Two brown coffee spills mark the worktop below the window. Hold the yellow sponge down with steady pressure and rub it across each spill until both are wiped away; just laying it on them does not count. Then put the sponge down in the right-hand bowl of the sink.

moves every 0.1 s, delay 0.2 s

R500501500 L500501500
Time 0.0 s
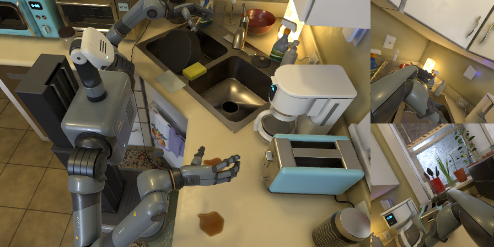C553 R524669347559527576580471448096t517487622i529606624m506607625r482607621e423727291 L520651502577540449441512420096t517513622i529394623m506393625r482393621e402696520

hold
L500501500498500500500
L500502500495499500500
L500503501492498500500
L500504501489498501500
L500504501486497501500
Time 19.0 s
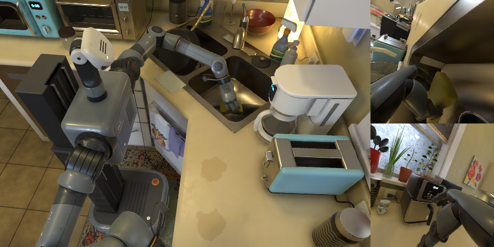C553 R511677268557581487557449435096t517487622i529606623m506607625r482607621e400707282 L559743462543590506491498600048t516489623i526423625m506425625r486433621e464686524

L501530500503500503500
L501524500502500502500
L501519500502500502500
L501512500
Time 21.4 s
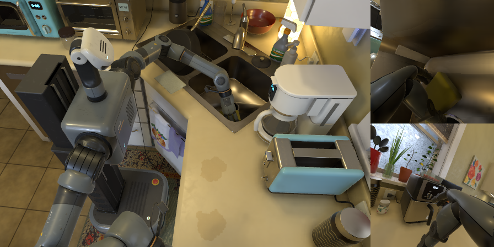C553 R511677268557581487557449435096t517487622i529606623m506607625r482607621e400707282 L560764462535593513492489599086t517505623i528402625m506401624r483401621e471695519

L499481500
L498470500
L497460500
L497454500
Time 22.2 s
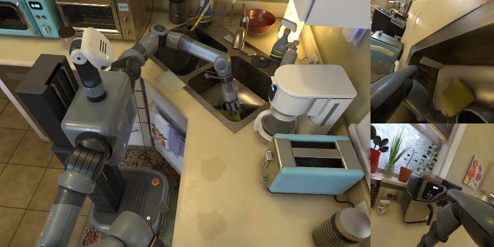C553 R511677268557581487557449435096t517487622i529606623m506607625r482607621e400707282 L558738462535593513492489599085t517504623i528403625m506403624r483402621e468683522

L484459500494500494500
L482465501492500492500
L481471499491501491500
L484480498493501492500e469431483
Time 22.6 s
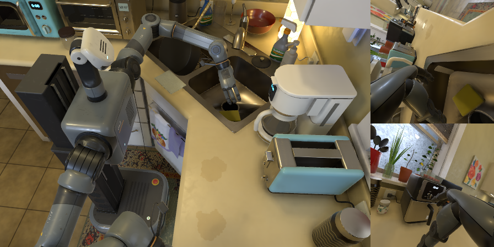C553 R511677268557581487557449435096t517487622i529606623m506607625r482607621e400707282 L553718462542590507491497600085t517504623i528403625m506403624r483402621e460671525

L488488499495499494500
L493491503496498495500
R501501501 L494495503497499496500
L496499503498500498500
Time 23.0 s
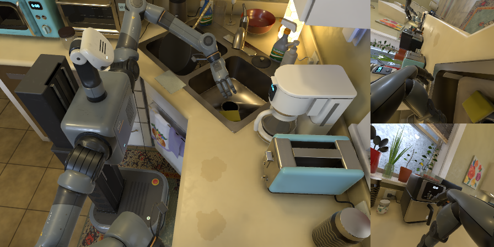C553 R510677268557581487557449435096t517487622i529606623m506607625r482607621e400707282 L546709461551586498491507599085t517504623i528403625m506403624r483402621e447646520

hold
L500501500
R500502499
hold
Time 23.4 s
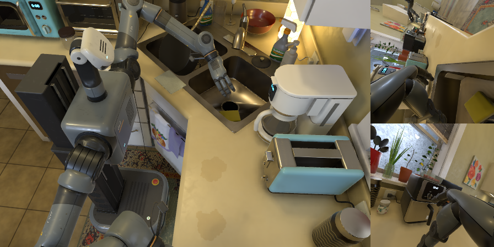C553 R511677268557581487557449435096t517487622i529606623m506607625r482607621e400707282 L545708461553585496491510599085t517504623i528403625m506403624r483402621e443643519

hold
hold
R500501500
hold
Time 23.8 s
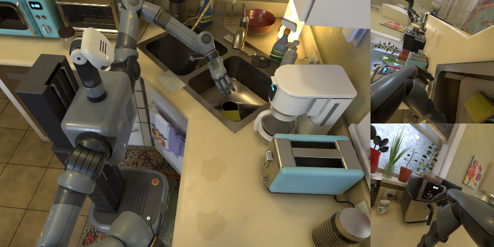C553 R511677268557581487557449435096t517487622i529606623m506607625r482607621e400707282 L545708461553585496491510599085t517504623i528403625m506403624r483402621e443643519

hold
hold
hold
hold
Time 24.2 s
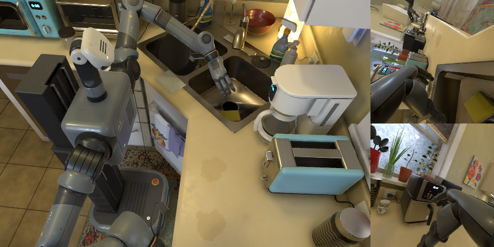C553 R511677268557581487557449435096t517487622i529606623m506607625r482607621e400707282 L545708461553585496491510599085t517504623i528403625m506403624r483402621e443643519

hold
hold
hold
hold
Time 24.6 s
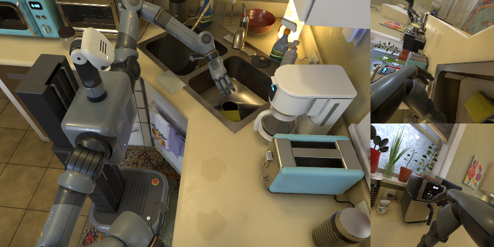C553 R511677268557581487557449435096t517487622i529606623m506607625r482607621e400707282 L545708461553585496491510599085t517504623i528403625m506403624r483402621e443643519

hold
hold
hold
hold
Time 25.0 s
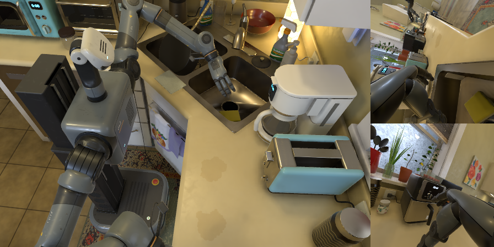C553 R511677268557581487557449435096t517487622i529606623m506607625r482607621e400707282 L545708461553585496491510599085t517504623i528403625m506403624r483402621e443643519

done
